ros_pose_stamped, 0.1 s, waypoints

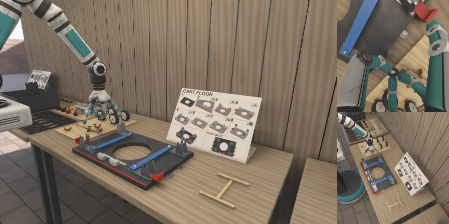R 489 -92 124, 0 0 -100, 29 96 0, 17, tips 0 -17 133, 94 -30 143, 10 14 133, -10 13 132, -94 -30 143. Base. Camera -150 -1007 464, 77 57 -28, 60 -80 1
pose: {position: {x: 0.4891, y: -0.0920, z: 0.1235}, orientation: {x: -0.146, y: -0.989, z: -0.002, w: 0.000}}
gripper: {position: 0.0174}
thumb: {thumb_x: 0.0000, thumb_y: -0.0170, thumb_z: 0.1326}
index: {index_x: 0.0937, index_y: -0.0304, index_z: 0.1431}
middle: {middle_x: 0.0103, middle_y: 0.0136, middle_z: 0.1326}
ring: {ring_x: -0.0097, ring_y: 0.0127, ring_z: 0.1325}
little: {little_x: -0.0939, little_y: -0.0302, little_z: 0.1429}
base: {forward: 0.0000, left: 0.0000, turn_left: 0.000}

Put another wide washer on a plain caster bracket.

pose: {position: {x: 0.5450, y: -0.1691, z: 0.1158}, orientation: {x: -0.052, y: -0.999, z: 0.002, w: 0.000}}
gripper: {position: 0.0026}
thumb: {thumb_x: 0.0000, thumb_y: -0.0136, thumb_z: 0.1304}
index: {index_x: 0.0944, index_y: -0.0312, index_z: 0.1427}
middle: {middle_x: 0.0080, middle_y: 0.0109, middle_z: 0.1303}
ring: {ring_x: -0.0080, ring_y: 0.0116, ring_z: 0.1312}
little: {little_x: -0.0939, little_y: -0.0301, little_z: 0.1430}
base: {forward: 0.0000, left: -0.0002, turn_left: 0.001}
